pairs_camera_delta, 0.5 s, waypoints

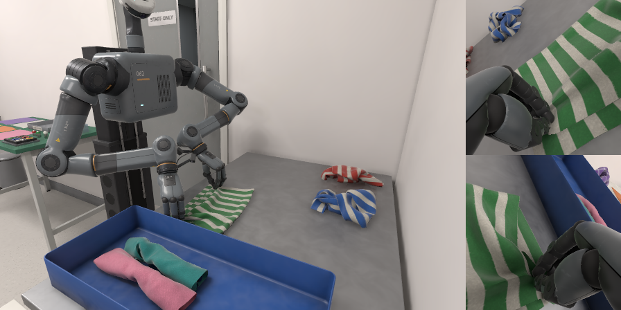R -170 192 797, 1 95 31, 29 30 -91, 0, tips 17 46 121, 24 57 124, 6 54 124, -13 51 121. L -77 119 1010, 1 95 32, -94 -10 34, 0, tips 17 -50 119, 24 -56 124, 6 -58 125, -13 -52 121. Base. Camera 1260, 0 -95 -32

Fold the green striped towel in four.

R: position x=+0 y=+0 z=-1 grip=+10 thumb thumb_x=+0 thumb_y=-14 thumb_z=+4 index index_x=+0 index_y=+2 index_z=+0 middle middle_x=+0 middle_y=+6 middle_z=+1 ring ring_x=-1 ring_y=+8 ring_z=+0 | L: position x=-1 y=+0 z=+1 grip=+11 thumb thumb_x=+0 thumb_y=+20 thumb_z=+6 index index_x=+0 index_y=-3 index_z=+1 middle middle_x=+0 middle_y=-1 middle_z=+0 ring ring_x=-1 ring_y=-7 ring_z=+0 | base forward=+0 left=+0 turn_left=+0.0
